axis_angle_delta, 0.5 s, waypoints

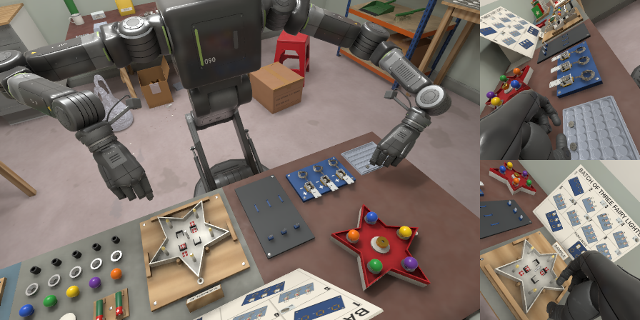R 397 -328 952, 0 0 -100, 94 34 0, 17, tips 15 24 124, 15 69 125, 7 43 74, -10 40 66, -21 39 60. L 478 353 808, -7 -7 -100, -31 95 -5, 5, tips 17 -33 106, 18 -61 108, 7 -44 74, -10 -40 66, -22 -39 59. Base. Camera 817 -205 1420, -65 20 -74, 37 93 -8

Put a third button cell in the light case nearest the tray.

right position: 0.0 0.0 0.0; rotation: 0.95 0.29 0.10 0.1; thumb: 0.0 0.0 0.0; index: 0.0 0.0 0.0; middle: 0.0 0.0 0.0; ring: 0.0 0.0 0.0; little: 0.0 0.0 0.0
left position: 0.2 5.0 -1.2; rotation: 0.15 -0.24 -0.96 17.4; gripper: 0.4; thumb: 0.0 0.0 0.0; index: 0.0 0.0 0.0; middle: 0.0 0.0 0.0; ring: 0.0 0.0 -0.1; little: 0.0 0.0 0.0
base: 0.0 0.0 0.0
